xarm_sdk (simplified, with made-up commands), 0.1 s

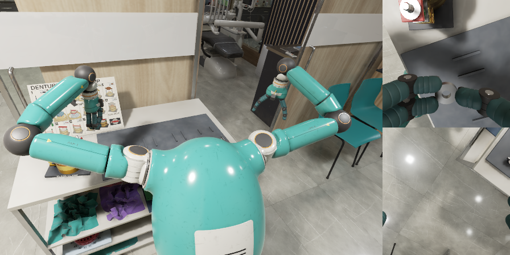R 324 -412 262, 0 0 -100, 67 74 0, 126, tips 0 -75 146, 12 74 147, -12 74 147. L 379 389 219, 0 -1 -100, 98 -20 0, 14, tips 0 17 130, 12 -12 130, -12 -15 131. Base. Camera -423 205 810, 76 -23 -61, -23 -97 8
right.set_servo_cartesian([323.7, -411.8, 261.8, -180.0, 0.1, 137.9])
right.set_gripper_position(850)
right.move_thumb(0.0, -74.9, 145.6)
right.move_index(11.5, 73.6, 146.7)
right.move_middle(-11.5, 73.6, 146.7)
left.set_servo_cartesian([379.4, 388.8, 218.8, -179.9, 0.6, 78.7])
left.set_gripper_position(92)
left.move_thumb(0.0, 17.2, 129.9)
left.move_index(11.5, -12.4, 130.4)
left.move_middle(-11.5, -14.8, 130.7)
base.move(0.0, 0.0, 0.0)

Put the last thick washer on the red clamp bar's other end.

right.set_servo_cartesian([323.8, -411.9, 261.8, -179.9, 0.2, 137.9])
left.set_servo_cartesian([375.2, 448.1, 222.8, -180.1, 0.1, 88.1])
left.set_gripper_position(0)
left.move_thumb(0.0, 14.9, 128.5)
left.move_index(11.5, -11.0, 129.8)
left.move_middle(-11.5, -11.8, 129.5)
base.move(0.0, -0.1, 0.0)
